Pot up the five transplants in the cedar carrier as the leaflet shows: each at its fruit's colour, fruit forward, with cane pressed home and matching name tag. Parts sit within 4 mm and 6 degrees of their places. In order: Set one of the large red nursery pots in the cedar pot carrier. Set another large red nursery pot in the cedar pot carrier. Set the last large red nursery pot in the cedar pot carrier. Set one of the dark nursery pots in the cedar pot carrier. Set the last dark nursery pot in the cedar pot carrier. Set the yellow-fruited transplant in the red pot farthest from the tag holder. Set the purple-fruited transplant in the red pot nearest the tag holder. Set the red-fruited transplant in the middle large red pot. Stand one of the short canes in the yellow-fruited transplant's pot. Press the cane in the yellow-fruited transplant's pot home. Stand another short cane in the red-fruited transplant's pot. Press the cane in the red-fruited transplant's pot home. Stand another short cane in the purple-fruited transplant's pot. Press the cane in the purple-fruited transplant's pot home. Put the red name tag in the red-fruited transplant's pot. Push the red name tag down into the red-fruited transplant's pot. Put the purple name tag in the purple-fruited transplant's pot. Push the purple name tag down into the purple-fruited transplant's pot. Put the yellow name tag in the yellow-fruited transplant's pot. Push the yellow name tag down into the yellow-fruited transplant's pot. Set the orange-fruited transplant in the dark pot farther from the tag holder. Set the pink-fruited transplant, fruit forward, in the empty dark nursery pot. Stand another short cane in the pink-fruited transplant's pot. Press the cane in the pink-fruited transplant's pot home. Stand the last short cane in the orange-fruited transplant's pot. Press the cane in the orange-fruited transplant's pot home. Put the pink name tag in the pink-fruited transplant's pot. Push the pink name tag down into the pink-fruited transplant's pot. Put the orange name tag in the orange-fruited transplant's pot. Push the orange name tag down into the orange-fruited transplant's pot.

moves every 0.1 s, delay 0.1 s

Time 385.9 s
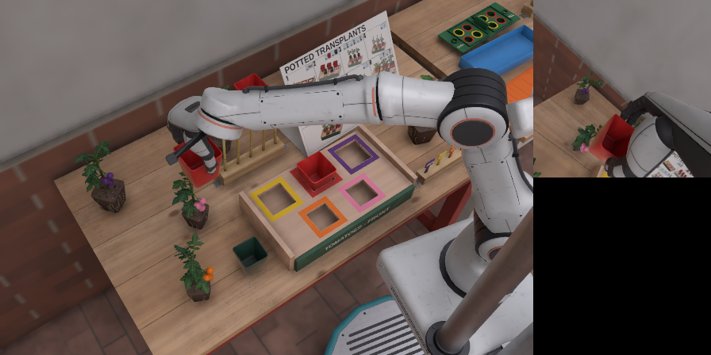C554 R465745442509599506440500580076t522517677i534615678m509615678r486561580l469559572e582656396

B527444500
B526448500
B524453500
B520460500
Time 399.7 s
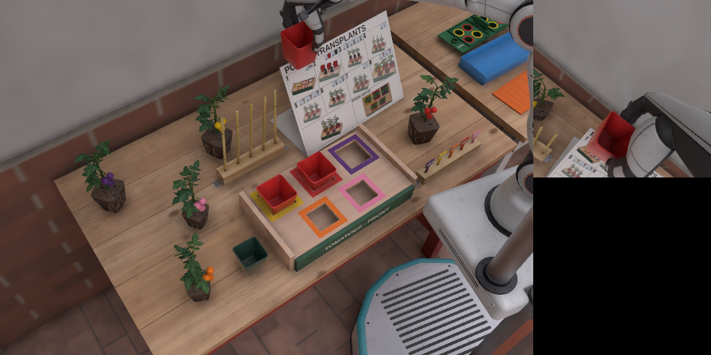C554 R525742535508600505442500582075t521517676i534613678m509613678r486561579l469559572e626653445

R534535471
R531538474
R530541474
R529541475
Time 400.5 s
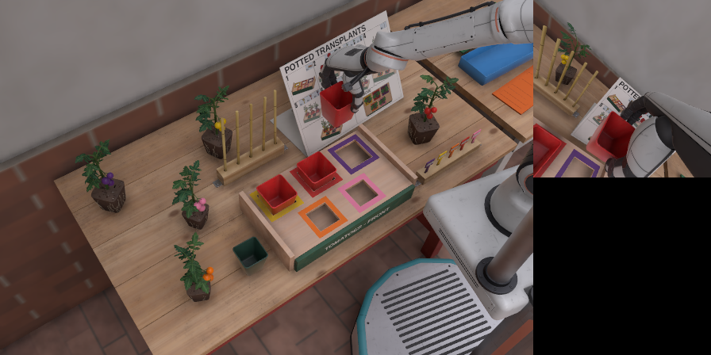C554 R555776510510599504443502582075t521517676i534613678m509613678r486561579l469559572e638648434

R524535479t499510500
R520529482
R516522486499501500500
R510512492
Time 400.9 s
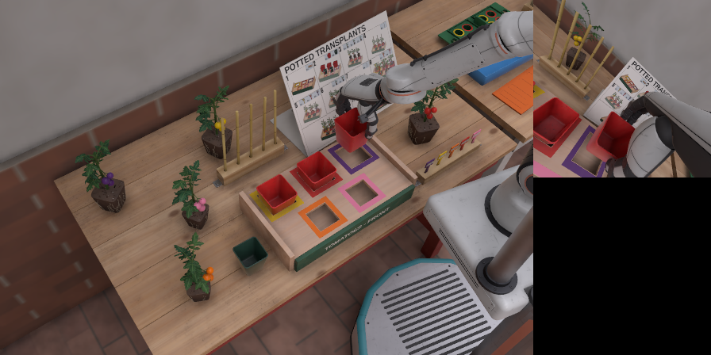C554 R565791501511599504443503582075t520517677i533613678m509613678r486561579l469559572e637648434

hold
R501500500
hold
hold
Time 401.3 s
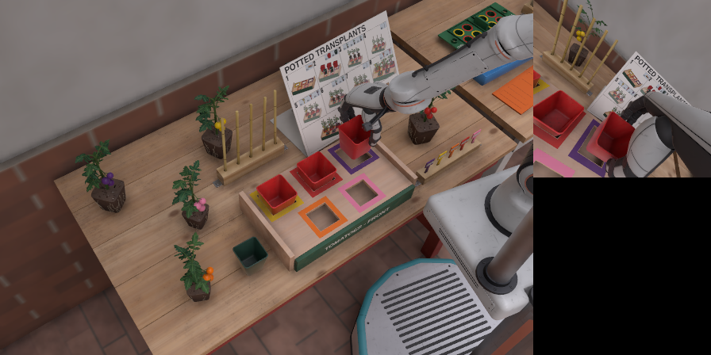C554 R567794499510599503444503583075t520517677i534613678m509613678r486561579l469559572e637648435

hold
hold
R503509500501500501500
R504518499
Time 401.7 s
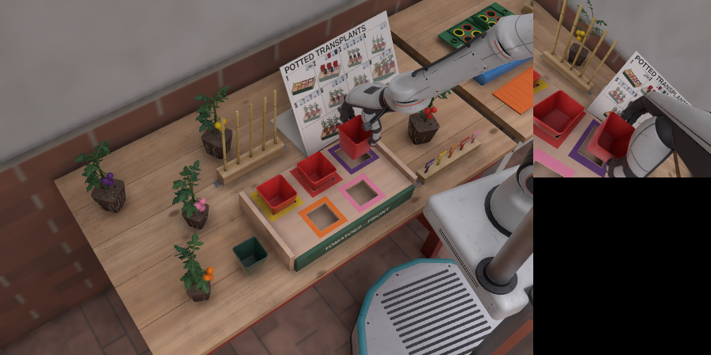C554 R567795499510599504444503583075t520517677i534613678m509613678r486561579l469559572e636648435

R503524499501501501500
R501524500
R501524499
R501521499t501510499
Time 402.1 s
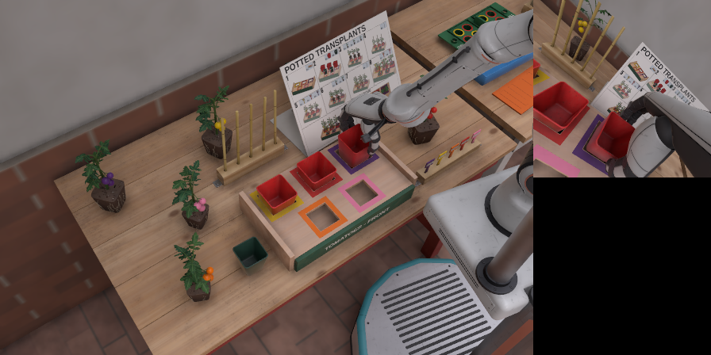C554 R568806499510599504445502583075t520517677i534613678m509614678r486561579l469559572e629651440

R501515500
R501511500t501508500i500496500m500496500
Rt500502500i500499500m500499500
R502501499t500499500i500501500m500501500
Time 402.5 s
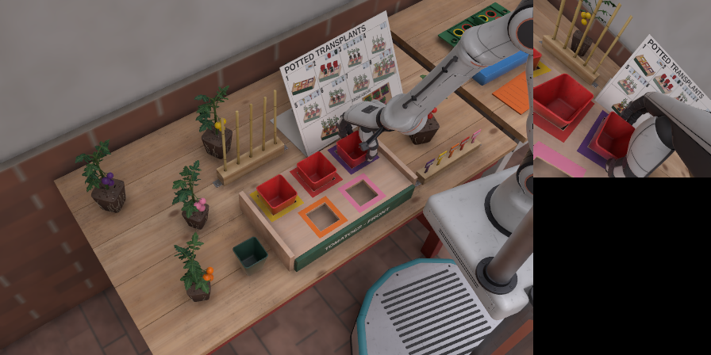C554 R568812499509599505445501583075t520517677i534613678m509614678r486561579l469559572e623654445

Rt500499500i500501500
Rt500498500i500501500m500501500
Rt500497500i500502500m500502500
Rt500494500i500507500m500506500r500499502l500499502
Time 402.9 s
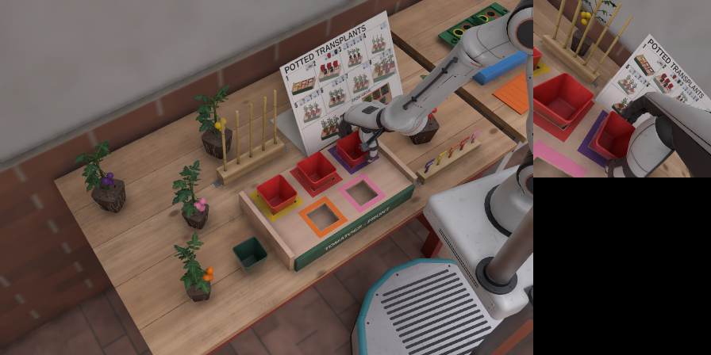C554 R568812499509599505445501583079t520515677i534615678m509616678r486561579l469559572e622655445

Rt501490500i500513500m500512500
Rt501493500i500510500m500509500r500497509l500499506
Ri500504500r500498506l502496506
Rl502498507
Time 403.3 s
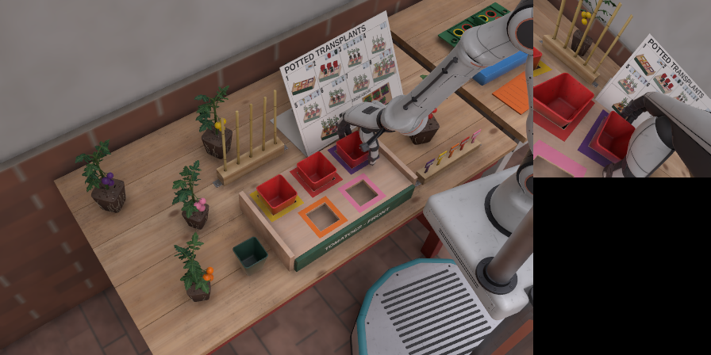C554 R568812498509599505445501583101t521506677i534628678m509627678r486558585l468557577e622655445

Rr500498504l501499506
Rr500498505l500501504
Rl500500503
Rr500500502
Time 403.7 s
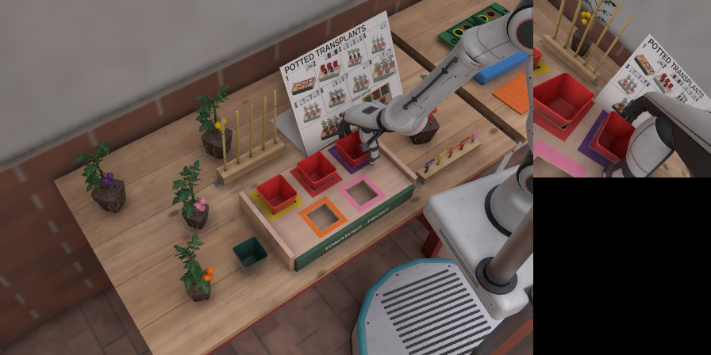C554 R568812498509599505445501583101t521505677i534628678m509628678r486556590l469556583e622655445

R501498500r500501502
R501490500
R501480500t500502500i500499500m500497500
R501474500t500501500i500501500m500499500
R501472500t500505500i500498500m500497500r500501498l501500498
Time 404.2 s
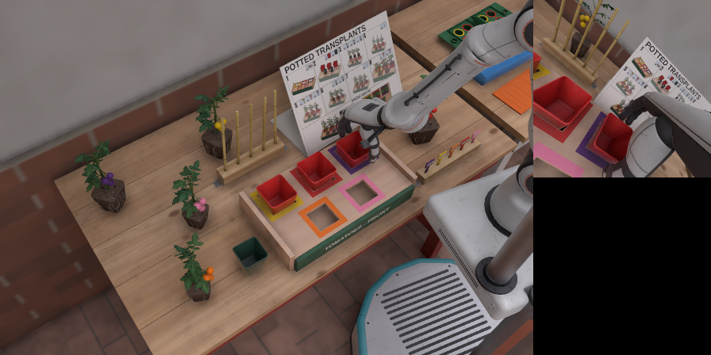C554 R568808499509599505445501583100t521506677i534627678m509627678r486557593l469555585e626653442

R501476500t500502500i500497500r500500501l501500500
R501482500t500503500i500499500r499500500
R501491500t500500499i500499500r500500501l500500501
R501497500t500502500m500499500
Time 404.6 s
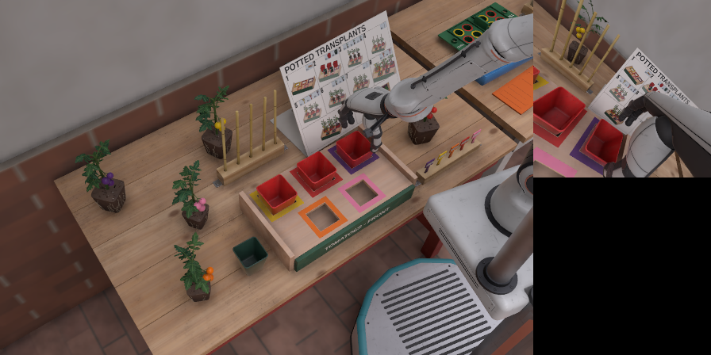C554 R568798499509599505445501583095t521509677i534625678m509624678r486557593l470555584e634649436

Rt500499500i500499500m500500499
Rm500501500
Rm500501500 B500501500
B497509500
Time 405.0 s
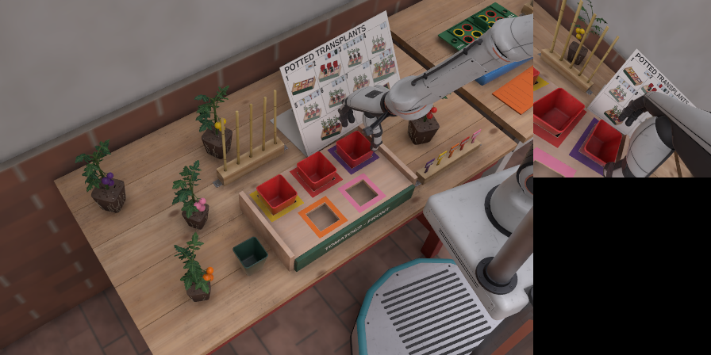C554 R568797499509599505445501583094t521509677i534625678m509624678r486557593l470555585e635649436

B493524500
B490538500
B488545500
B488543500
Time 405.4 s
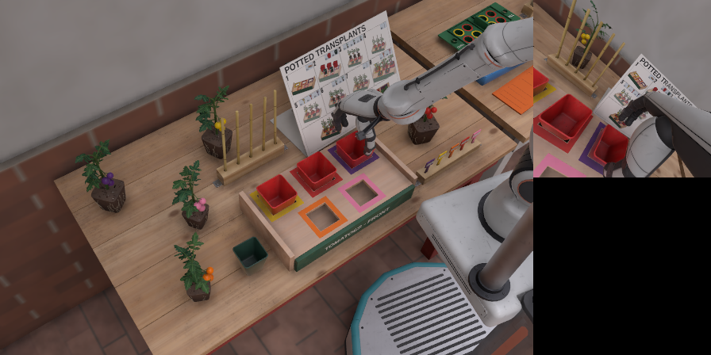C554 R561797493509600504445501583094t521509677i534625678m509625678r486557593l470555585e627649430

B491533500
B495519500
hold
hold
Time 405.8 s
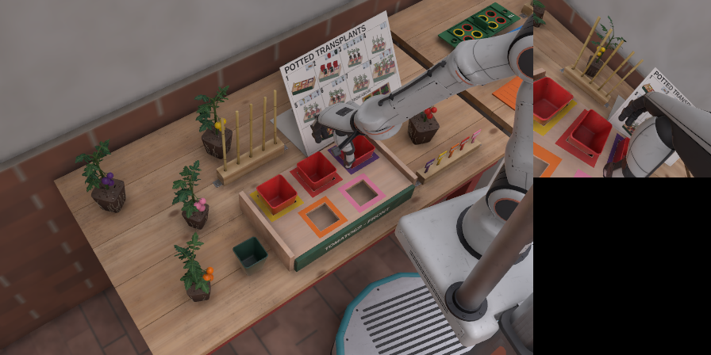C554 R548797483510599505445501583094t521509677i534625678m509625678r486557593l470555585e615649421

hold
hold
R500499499500499500500
hold
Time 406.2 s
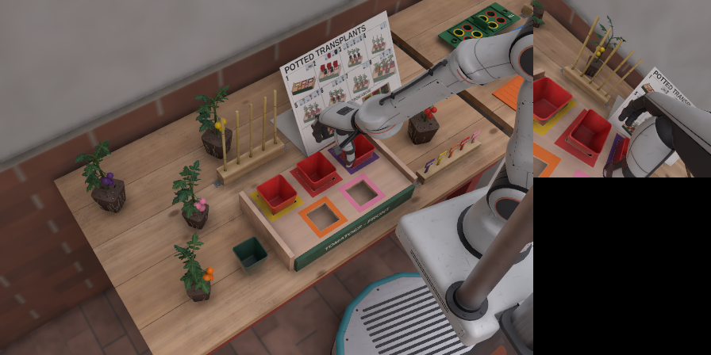C554 R548797484509599505445501583094t521509677i534625678m509625678r486557593l470555585e615649421

hold
R500497500
R492488502
R483478503500501500500
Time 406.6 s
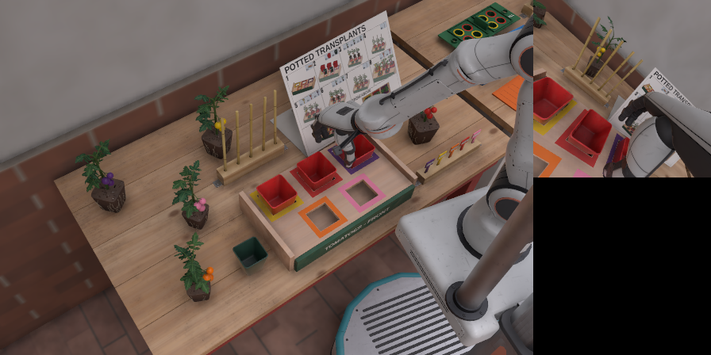C554 R548797484509599505444501583094t521509677i534625678m509625678r486557593l470555585e615649421

R476470504499501500500
R473467504499501500500
R471463505499501501500
R469461505
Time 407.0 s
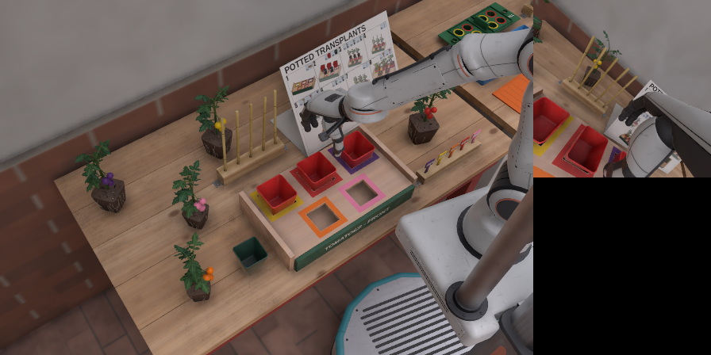C554 R538785485509599504446502584094t521509677i534625678m509625678r486557593l470555585e617648418

R466457505499501500500
R466457505498501500500
R466458507498501501500
R467460510499501501500
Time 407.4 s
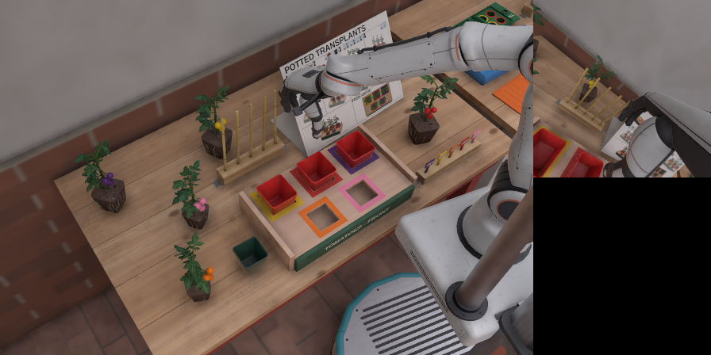C554 R523767487509600502447503585094t521509677i534625678m509625678r486557593l470555585e617648417

R467463519499501501500
R471470531499502500500
R477481542499502500500
R483490550499502501500
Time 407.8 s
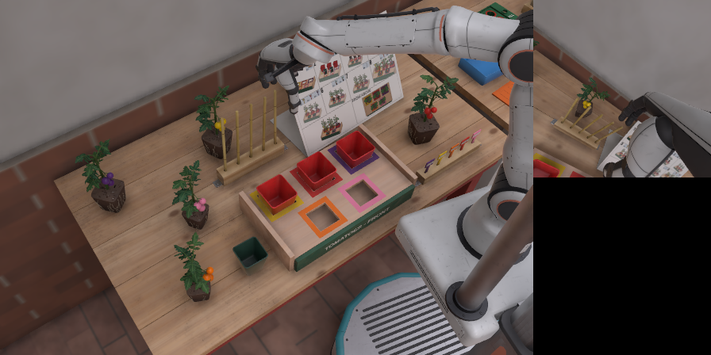C554 R508752495509600499449505586094t521509677i534625678m509625678r486557593l470555585e609651422

R487497553
R489499555500501502500
R490499555500502502500
R490499555
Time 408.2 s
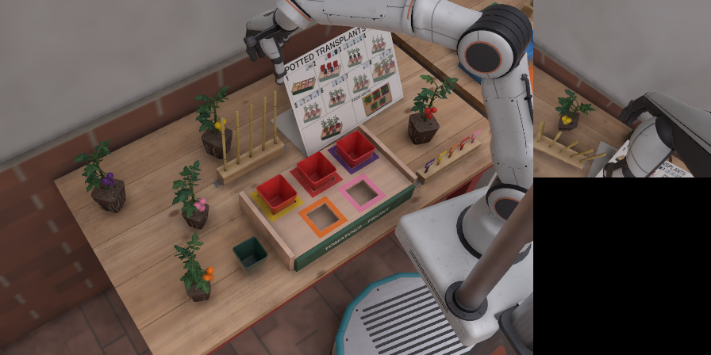C554 R501750518509600496451508587094t521509677i534625678m509625678r486557593l470555585e597658435

R489499554501502502500
R490500554
R493503553500502501500
R497509550500502501500
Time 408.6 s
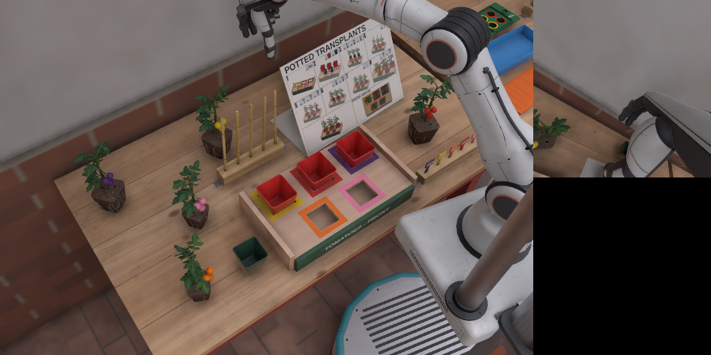C554 R495749542508600495453509588094t521509677i534625678m509625678r486557593l470555585e587672450

R504518546501502502500
R513529538501502502500
R521538532500502501500
R526543526500502501500
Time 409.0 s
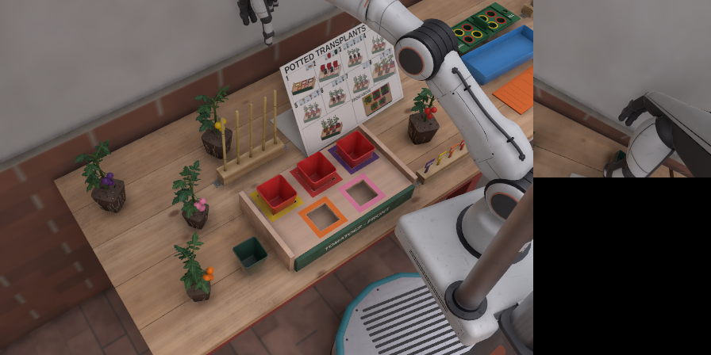C554 R494755559507599493454510588094t521509677i534625678m509625678r486557593l470555585e582689463

R528544521500502501500
R529545519500502501500
R529545519500502501500
R529544519500502501500
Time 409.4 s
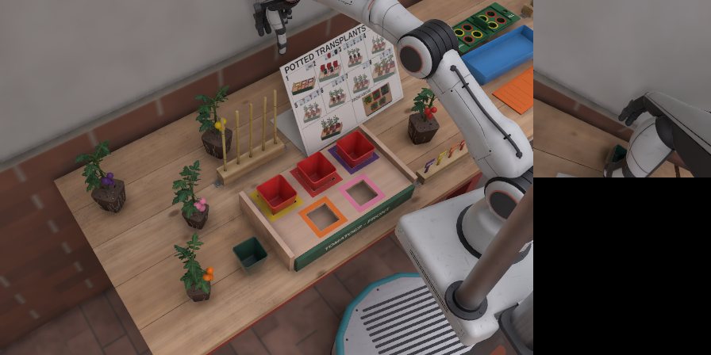C554 R505774570507599491456511589094t521509677i534625678m509625678r486557593l470555585e585694470

R528543518500502501500
R528543518500502501500
R524538516
R519529512500501500500
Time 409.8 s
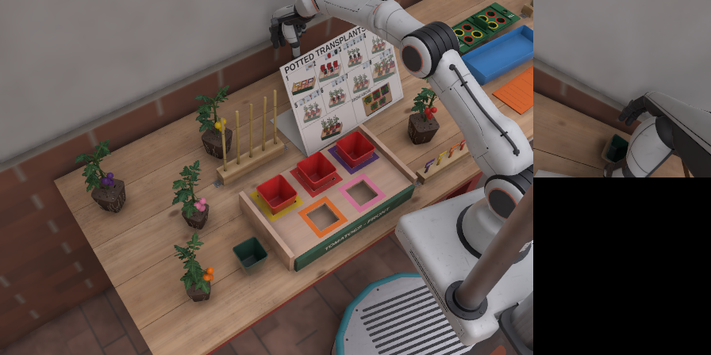C554 R516794578506599489459512590094t521509677i534625678m509625678r486557593l470555585e589701476

R513519508
R506508503
hold
hold
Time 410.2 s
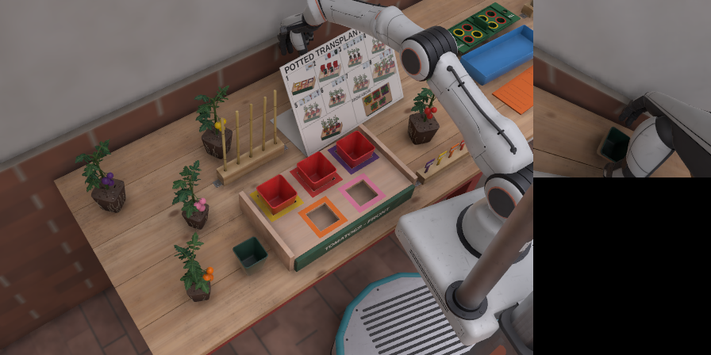C554 R523806583505599488459513590094t521509677i534625678m509625678r486557593l470555585e590706479

hold
hold
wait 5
R501498499
hold
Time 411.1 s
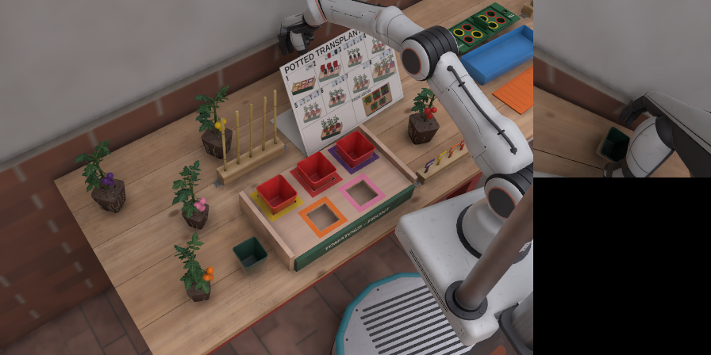C554 R523806584506599489460512591094t521509677i534625678m509625678r486557593l470555585e590705479

hold
hold
R502508500500499501500
R503518500500498501500
R504522501
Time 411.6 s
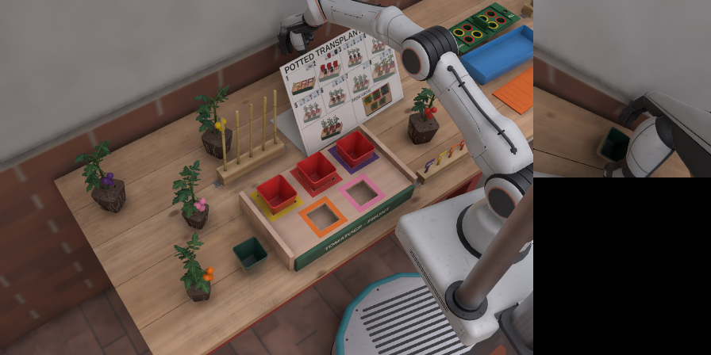C554 R523807584505599489459512590094t521509677i534625678m509625678r486557593l470555585e590706479

R503520500t500503500i500499500m500497500
R502517500t500509500i500493500m500492500
R501514499t500512500i500489500m500488500
R501508499t500511500i500489500m500488500
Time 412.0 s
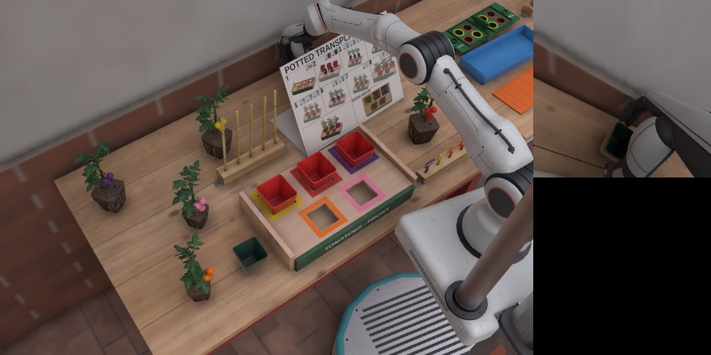C554 R524816584505599489458513590088t521512677i534622678m509621678r486557593l470555585e590711481

Rt500510500i500489500m500488500
Rt500509500i500489500m500495500
Rt500497500i500493500m500501500
Rt500501499i500499499m500498499
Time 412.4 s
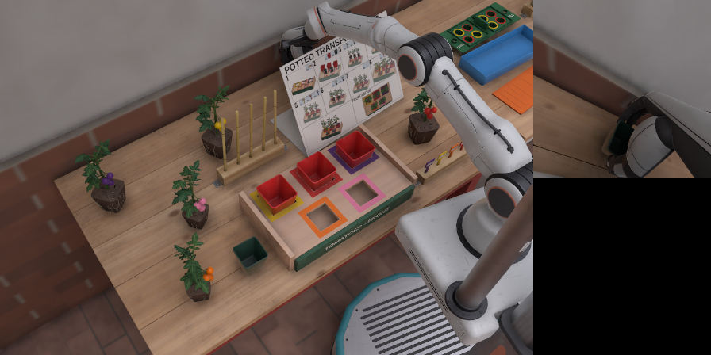C554 R524819584505599489458512590064t521523677i534608679m509609678r486557593l470555585e590712481

Rt501506499i499499499m500496499r500500498l500500498
Rt501512499i499498499m500494499r500500496l501500496
Rt501510499r500500496l501501496
Rt501510499i500494499m500494499r500500496l501501496
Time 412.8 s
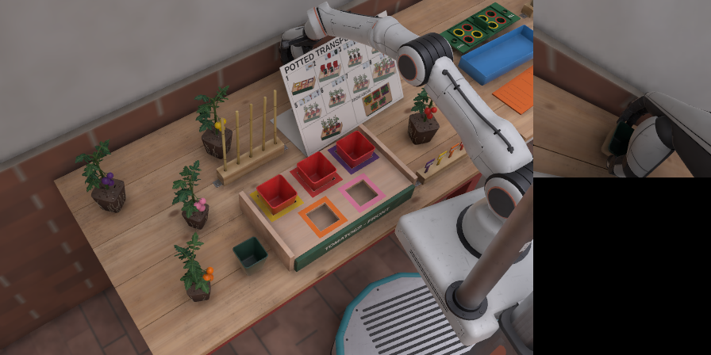C554 R524819584505599489458512590064t522523676i533608678m509608678r486557591l470555583e590712481

Rr500500496l501501496
Rt500509499r500501496
Rr499501496l500501497
R501497500i499495500r499501496l500501497
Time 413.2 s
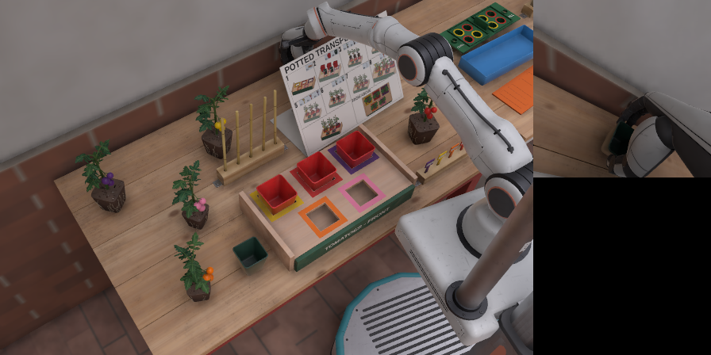C554 R524819584505599489458512590062t522523676i534607678m509607678r487557586l470557578e590712481

R501486499
R500473498r500501497l500501497
R497461493500502500500
R495456486500505499500r500502498l500501498
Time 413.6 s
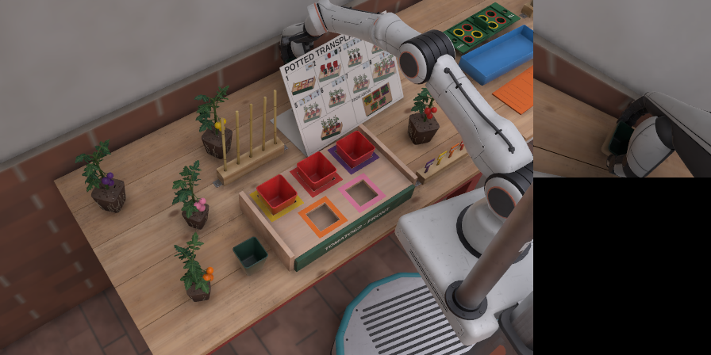C554 R524813584505599489458512590062t522523676i533607678m509607678r486558582l469558574e590708480

R493453482500507500500
R492451480499508500500
R492450480499508499500r499502499
R491451481499508499500
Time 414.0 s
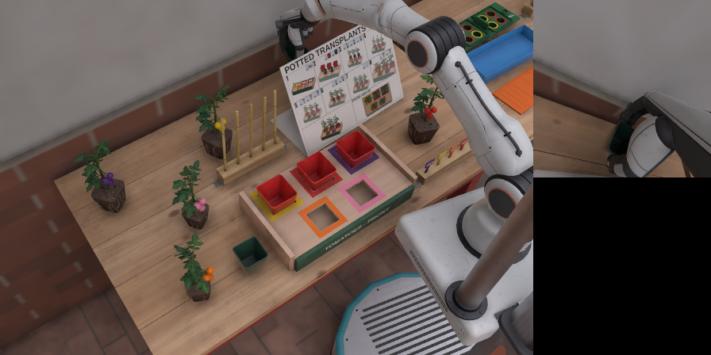C554 R520793577503599489467511594062t522523676i533607678m509607678r486560580l469559572e590694473

R491451480499508499500
R492451480499508499500
R492451480499508499500
R492451480499508499500
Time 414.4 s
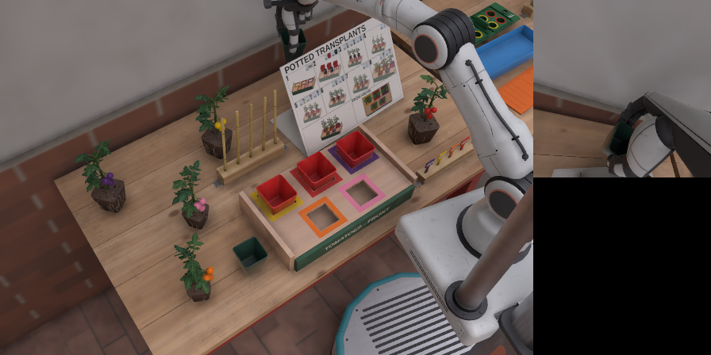C554 R516772569502599489479511597062t522523676i533607678m509607678r485561579l469559572e590683465

R492452478499508499500
R493454474499508500500
R497461466499508500500
R500468458499509499500
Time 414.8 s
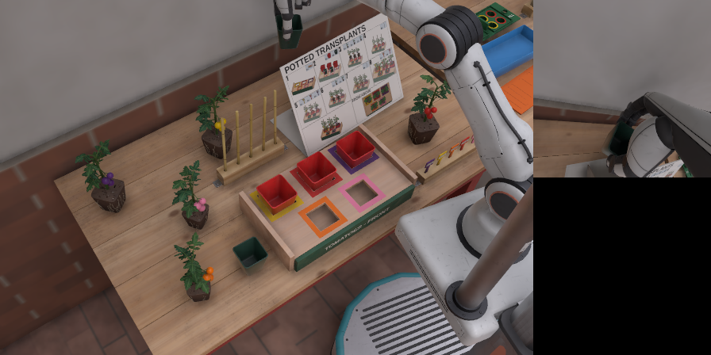C554 R513754561501599489490511599062t522523676i533607678m509607678r485561579l469559572e590676457

R504481453499509499500
R507492450499508499500
R512503449498508499500
R515512450498509499500
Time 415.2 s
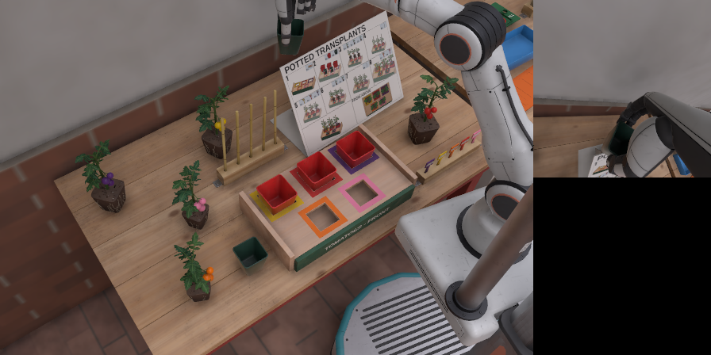C554 R514743540498599489505511599062t522523676i533607678m509607678r485561579l469559572e594664444

R517523457499509499500
R520531463499509499500
R522538470498508499500
R523541474498508499500
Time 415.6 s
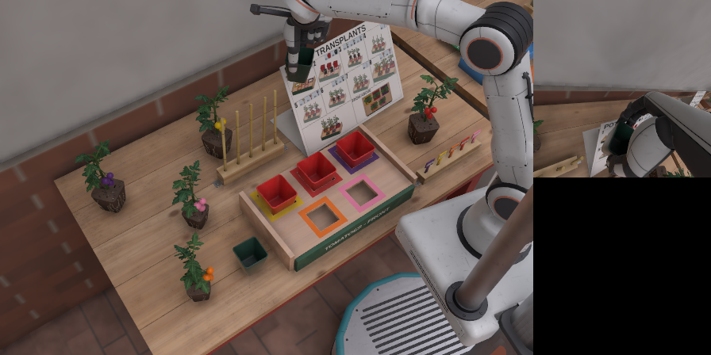C554 R521752522497599489518511598062t522523676i533607678m509607678r485561579l469559572e601657434

R523542477499508499500
R522541478499508500500
R522541479499508500500
R521537480500507499500
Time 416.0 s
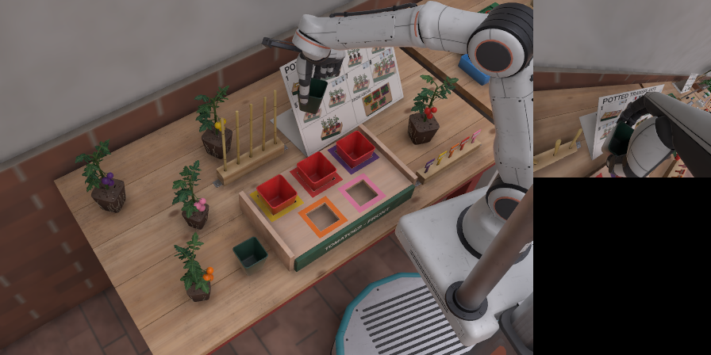C554 R530770511496599489530512594062t522523676i533607678m509607678r485561579l469559572e602655431

R516528484500505499500
R512520489499504500500
R507510494
hold
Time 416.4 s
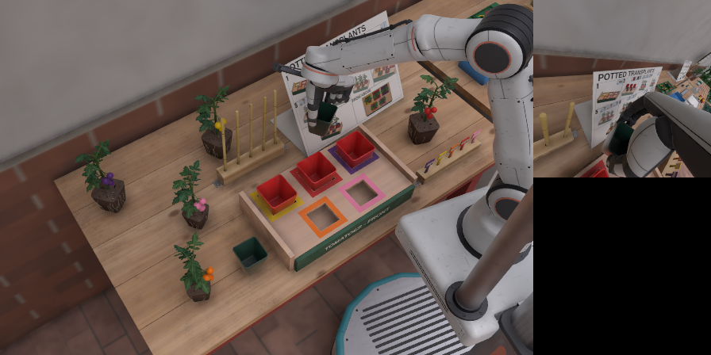C554 R537784504495599489539512591062t522523676i533607678m509607678r485561579l469559572e601656431

hold
hold
hold
hold
R502500500
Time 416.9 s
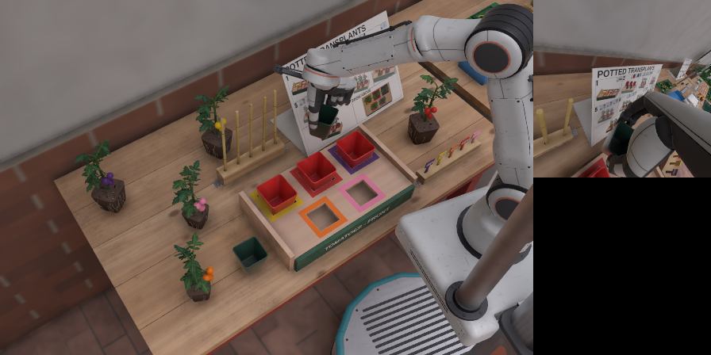C554 R537784504495599488539513591062t522523676i533607678m509607678r485561579l469559572e601656431

hold
hold
hold
B501496500
B504484500
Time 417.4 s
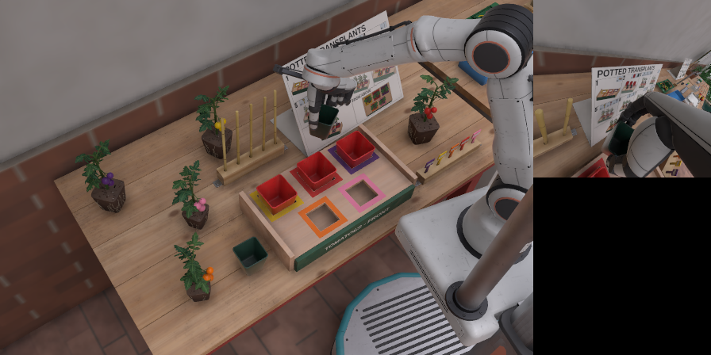C554 R538785504495599488539513591062t522523676i533607678m509607678r485561579l469559572e601656431

B508468500
B511457500
B512455500
B510462500
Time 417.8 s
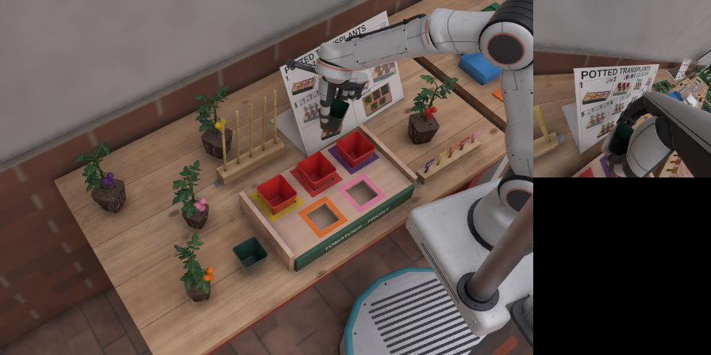C554 R548785511495599489539512591062t522523676i533607678m509607678r485561579l469559572e611656438

B507475500
R499499498
hold
hold
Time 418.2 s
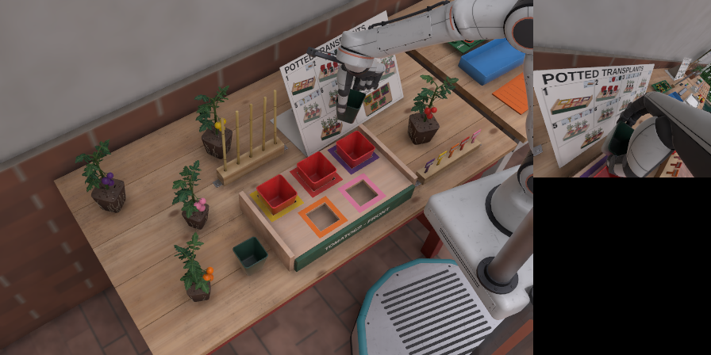C554 R558785519495599488539513591062t522523676i533607678m509607678r485561579l469559572e621656446

hold
hold
hold
hold
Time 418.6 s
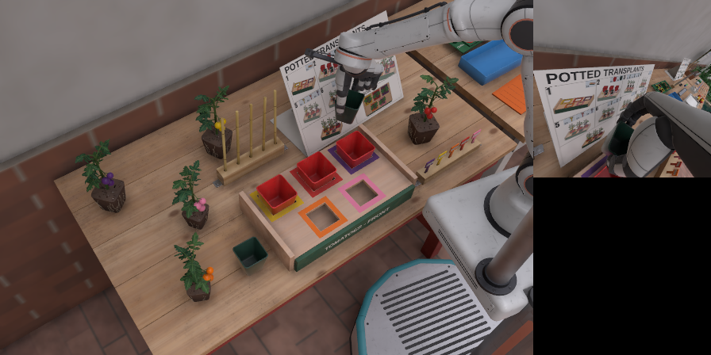C554 R557785518495599488539513591062t522523676i533607678m509607678r485561579l469559572e620656445

R504500486500504500500
R506502471500507500500
R508502458500510500500
R510501450500513500500
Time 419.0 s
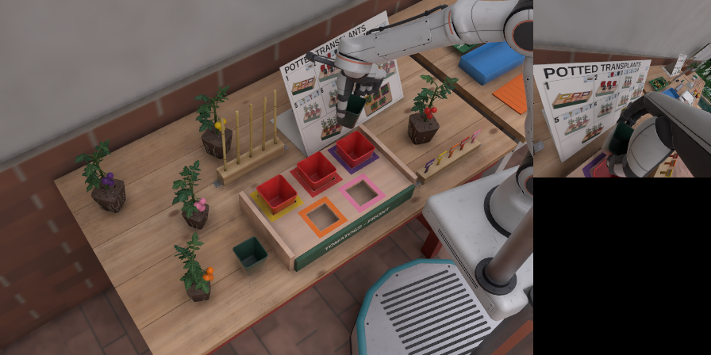C554 R558785513495599489544513589062t522523676i533607678m509607678r485561579l469559572e621655443

R510500447500514500500
R510500447499514500500
R510503446498515500500
R510508447498515500500
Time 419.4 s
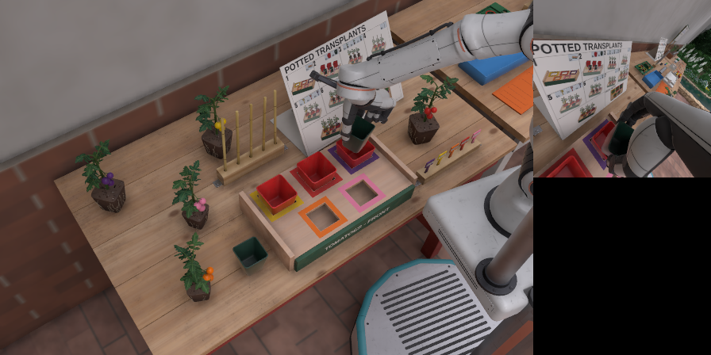C554 R562786491492599492561511578062t522523676i533607678m509607678r485561579l469559572e624652435

R510517452498515500500
R509524459498515500500
R506525471497512499500
R504520482497507500500
